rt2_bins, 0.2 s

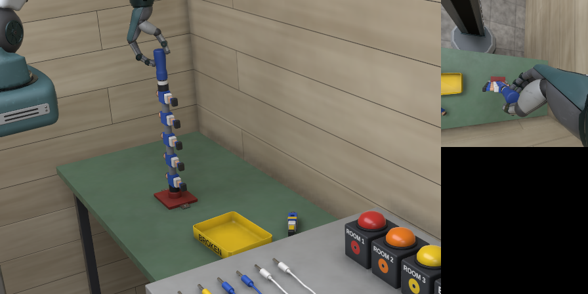R 536 263 1123, 44 -41 -80, -59 54 -60, 35, tips 15 22 124, 22 71 126, 4 72 125. Base. Camera -279 -1469 1600, 46 81 -37, 85 -52 -8

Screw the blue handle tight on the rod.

0 129 129 128 128 128 39 201 128 128 128 128 127 128 129 127 128 128 128 128
